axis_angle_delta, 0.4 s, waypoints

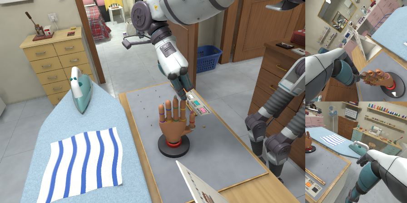R 662 -364 268, -6 25 -97, 97 24 0, 119, tips 21 -14 152, 30 130 154, 6 130 154. L 705 213 240, -31 8 -95, 6 -99 -10, 0, tips 21 -47 153, 25 -63 154, 9 -56 79. Camera 872 660 573, -13 -79 -60, -97 22 -10

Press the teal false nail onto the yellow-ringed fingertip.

right position: 0.1 0.0 -0.1; rotation: -0.04 -0.56 -0.83 0.6; thumb: 0.0 0.0 0.0; index: 0.0 0.0 0.0; middle: 0.0 0.0 0.0
left position: 0.0 0.0 -0.5; gripper: 0.0; thumb: 0.2 -1.2 -0.4; index: 0.1 0.7 -0.2; middle: 0.0 0.1 0.0
